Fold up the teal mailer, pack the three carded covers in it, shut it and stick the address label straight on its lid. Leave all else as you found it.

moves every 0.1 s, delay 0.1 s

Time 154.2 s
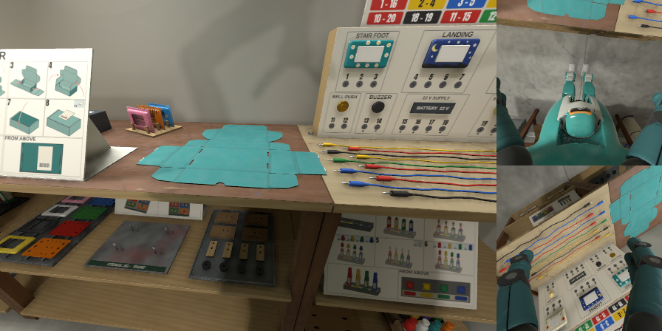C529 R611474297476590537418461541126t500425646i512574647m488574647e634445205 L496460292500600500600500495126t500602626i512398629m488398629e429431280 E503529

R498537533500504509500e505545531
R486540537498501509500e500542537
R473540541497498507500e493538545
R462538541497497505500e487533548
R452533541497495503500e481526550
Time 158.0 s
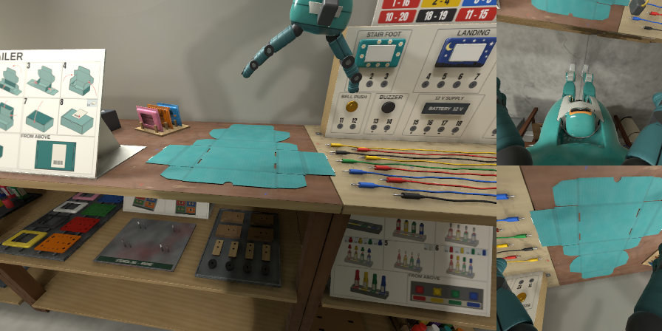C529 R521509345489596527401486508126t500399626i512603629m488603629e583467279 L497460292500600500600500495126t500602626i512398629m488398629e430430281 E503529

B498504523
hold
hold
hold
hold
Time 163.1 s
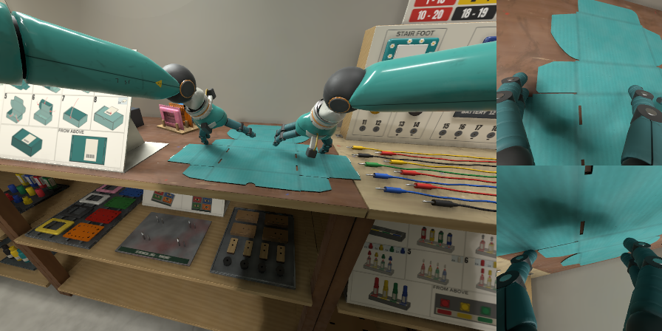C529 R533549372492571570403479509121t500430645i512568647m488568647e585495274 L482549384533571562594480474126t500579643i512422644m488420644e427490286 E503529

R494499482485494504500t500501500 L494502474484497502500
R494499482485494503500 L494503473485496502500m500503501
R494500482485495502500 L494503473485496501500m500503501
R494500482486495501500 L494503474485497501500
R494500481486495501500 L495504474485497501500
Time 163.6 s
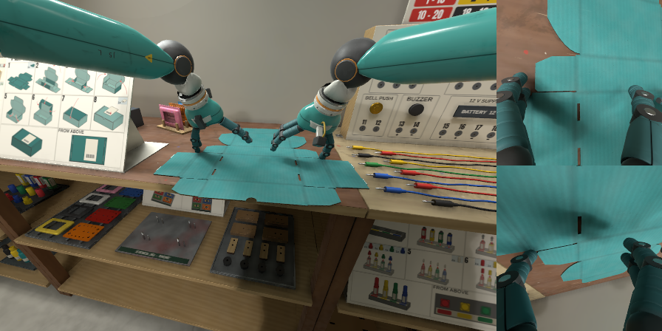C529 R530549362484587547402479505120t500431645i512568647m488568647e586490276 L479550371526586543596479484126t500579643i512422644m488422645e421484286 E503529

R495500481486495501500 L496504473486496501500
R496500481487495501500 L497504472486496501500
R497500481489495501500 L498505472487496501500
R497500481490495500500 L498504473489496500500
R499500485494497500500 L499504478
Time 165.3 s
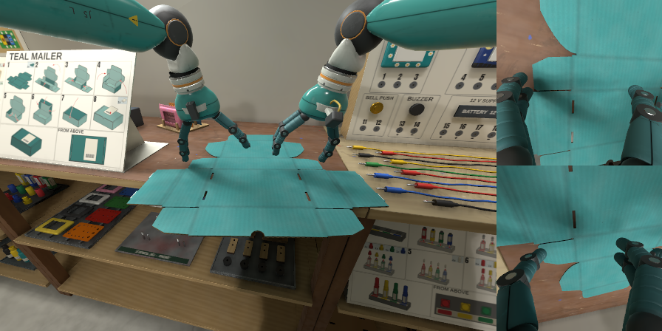C529 R527543345481596521402481498089t500449649i512555649m488555649e588485276 L478545352519596521598481498126t500579643i512422644m488425646e416478286 E503529

R483488454501501495500t500481497i500513497m500513497 L518495505500500506500
R483492454500500495500 L517499505500500506500
R483494454500500495500 L517501506501499506500
R484498455500501495500 L516505506501499507500
R484502454500501496500 L516507506501499506500
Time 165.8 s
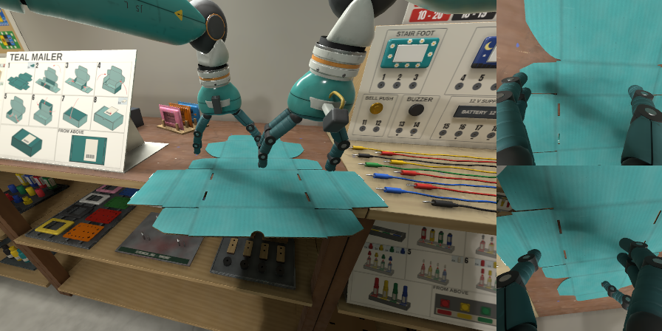C529 R519538320490597523401490499110t500436646i512563647m488563647e593480274 L487544355508597522600492499126t500579643i512422644m488423645e430476289 E503529

R483505454499500496500 L516511505500499506500
R483508454499500495500 L516514506500500506500
R483511454500500495500e483505507 L513515504501500505500
R484515455500501495500 L506515502
R484525463502501496500 L501515500
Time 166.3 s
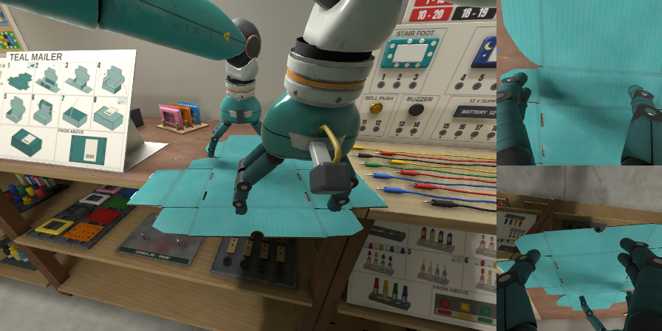C529 R511542295498597524400498500111t500435646i512564647m488564647e588482277 L494550358498597522600502500126t500579643i512422644m488423645e448479288 E503529

R486541479506500498500 L500513500
R490549495509500499500 L500509500
R495547506512500500500
R499537515514499500500
R501524523515499500500
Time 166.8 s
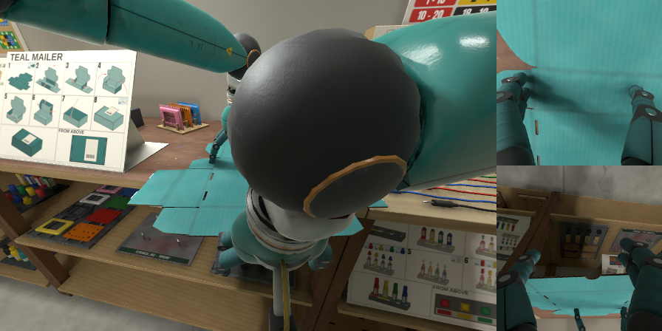C529 R505563290501592539400500501111t500435646i512564647m488564647e579496277 L494554358498597523600502500126t500579643i512422644m488422645e450482288 E503529

R501512521512500500500 Lm500499500
R501505511507500500500
hold
hold
hold
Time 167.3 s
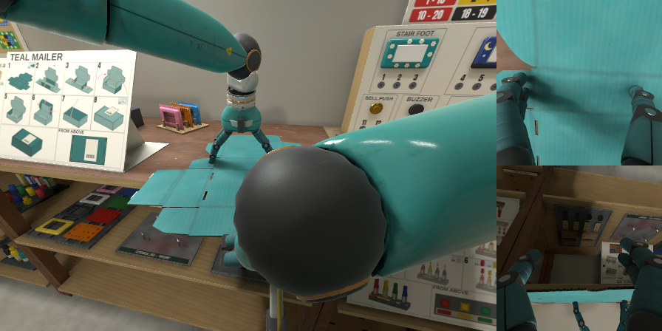C529 R505567297500585552400500500112t500435646i512564647m488564647e578500275 L494554358499597523600502500126t500579643i512422644m488422645e450482288 E503529

hold
hold
R501500501
Lm500500499
R500500501
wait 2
R500488501
R499476502
R499469502500501500500 Lt500499500m500500501
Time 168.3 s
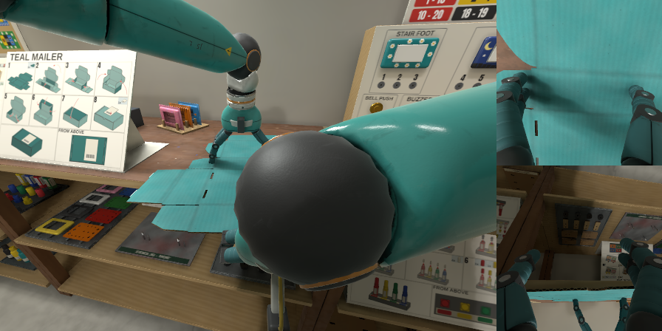C529 R505564297500585552400500500112t500435646i512564647m488564646e578499276 L494554358499597523600501500126t500579643i512422644m488422644e449482288 E503529

R499467501501501500500e499480507
R499463504503500500500e500477507 Lt500499501
R500459509505500500500e501475506 Lt500499501m500501501
R500456514507500500500
R500457518508501500500
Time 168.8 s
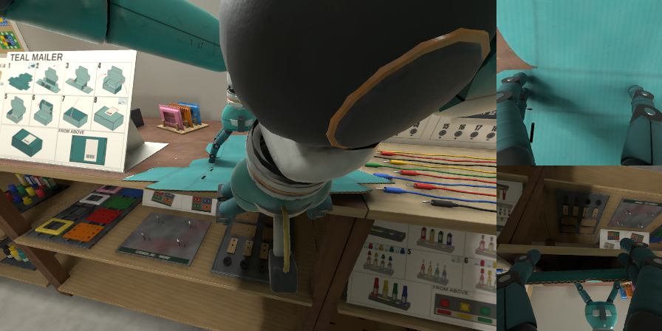C529 R505544300501582557400500501112t500435646i512564647m488564647e578488279 L494554358498597523600502500126t500579643i512422644m488421644e450482288 E503529

R500460522510501500500 Lm500502500
R501461527513500500500
R501465531511500500500m500501500
R501467534508500500500 Lt500498501m500502501
R501471535507500500500
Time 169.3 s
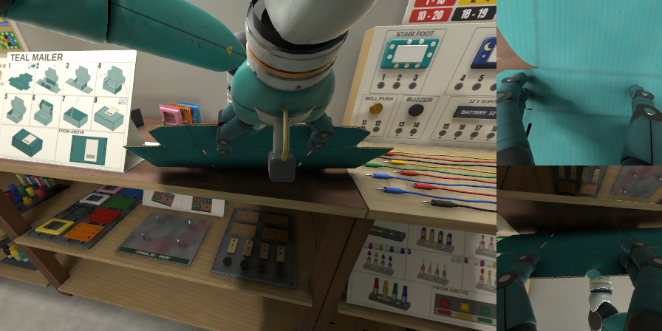C529 R505523313501570571400500501112t500435646i512564647m488564647e579476281 L494554358498597523600502500126t500580643i512422644m488421644e450482288 E503529

R501475534506500500500
R501482529504500501500
R501490520
R500503496499500500500e500498501 Lm500503501
R499514473495500500500e499503501 Lt500497501m500503502
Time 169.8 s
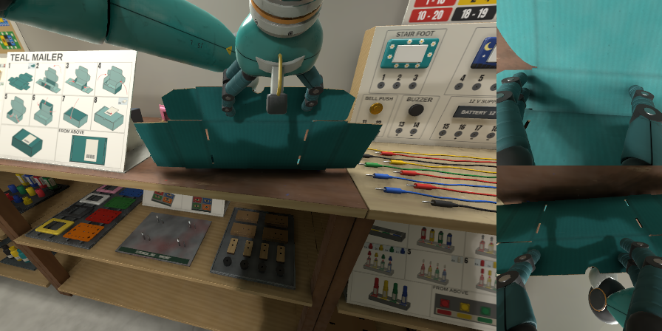C529 R505514327501565576400500501112t500435646i512564647m488565647e580470281 L494554358499597523600502500126t500579643i512422644m488421644e450482288 E503529

R499524461493501501500
R499530459493501501500m500499500
R499537463493500500500
R499540467492500499500 L500501499t500497501
R499542472490500500500 L500489497m500503501
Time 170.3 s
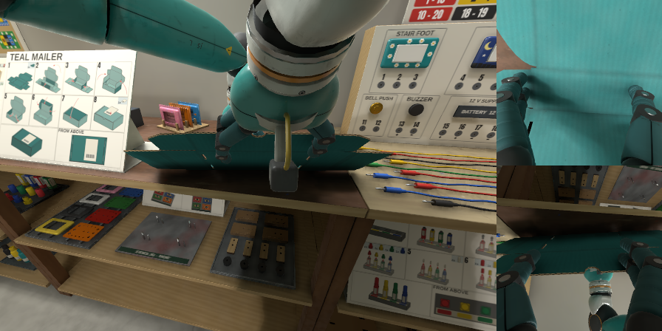C529 R505529307500574568400500501112t500435646i512564647m488564647e579477281 L494554358498597523600502500126t500579643i512422644m488422645e449482288 E503529

R500542478488500500500 L500475493t500497501
R500544483489500500500e499522495 L500468483t500501500m500500499
R500545487491500500500e499522494 L500474472499500500500m500498499
R500539492e499521494 L504488470493500500500t500502499
R501531496497500500500e500517495 L510501473487500499500
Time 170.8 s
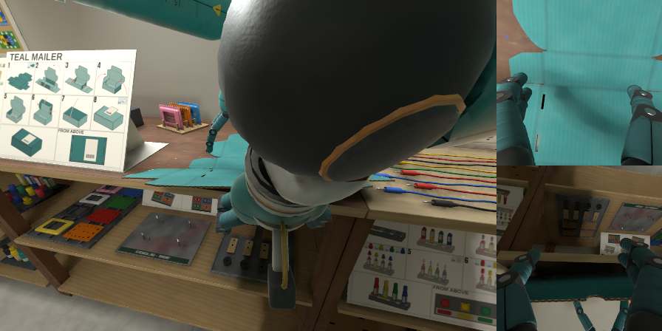C529 R505552297501585553400501501112t500435646i512564647m488564647e578490278 L494542349498598522600502500126t500578644i512422644m488423645e440474289 E503529

R501527499e500514496 L514508473484500499500t500501500
R501525500 L512510475485500499500t500501500
R500523500 L508519481490500500500
R500519501 L502529488
R500511501 L500526494
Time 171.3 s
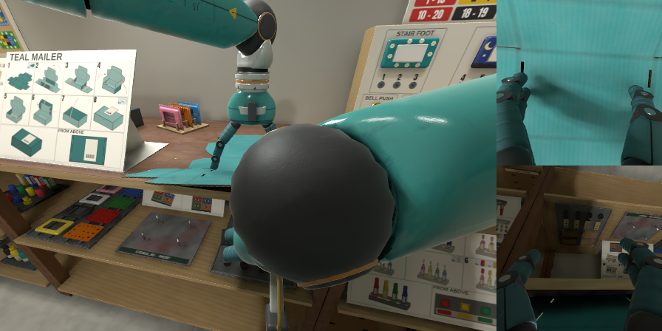C529 R505566297501585552400500501112t500435646i512564647m488564647e577498276 L500549336499600500600501499126t500579643i512422644m488422645e444477289 E503529

L499516499
L500510500
L500510499
R501501500 L500508499500500500500
hold
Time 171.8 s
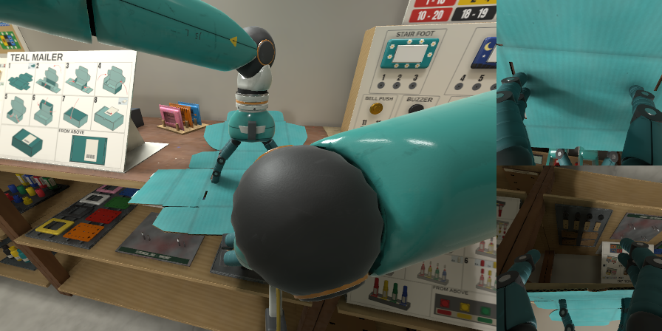C529 R505567297501585552400500501112t500435646i512564647m488564647e577499276 L500555336500600500600500500126t500580643i512422644m488422644e445482288 E503529

hold
hold
R500489500 Lt500499501
R500479500 Lt500498501
R500477501
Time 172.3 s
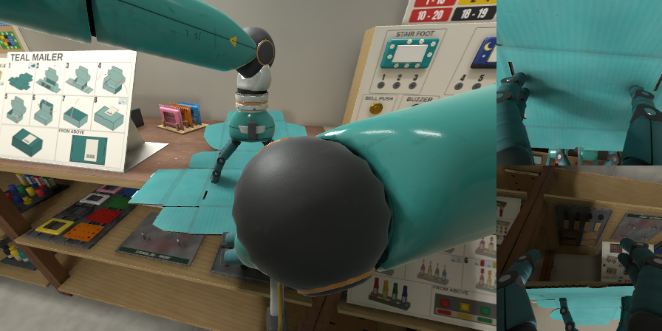C529 R505565296501586552400500501112t500435646i512564647m488564647e578499276 L500555336500600500600500500126t500580643i512422644m488421644e445482288 E503529

R499479502502500500500 Li500501501
R499478504504500501500m500501500 Lm500502501
R499476506506501501500
R500476510506501501500
R500478513506500501500m500502499 Lm500503501
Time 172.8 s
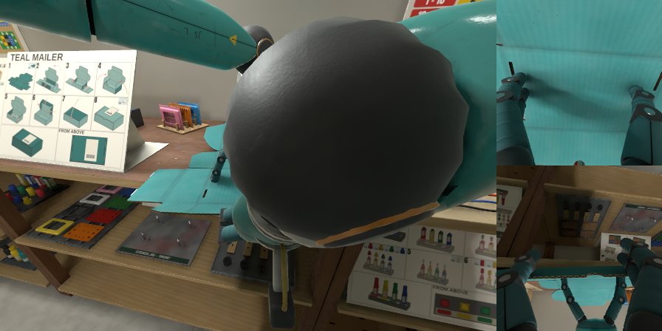C529 R505554298501582557400501501111t500435646i512564647m488563647e578493278 L500554336500600500600500499126t500580643i512421644m488421644e445481288 E503529

R500479517505500501500e501484504
R500482519505501501500 Lt500498501
R500486524505501501500m500503499 Li500502501
R501491528505501501500 Lm500504502
R501496530505501501500
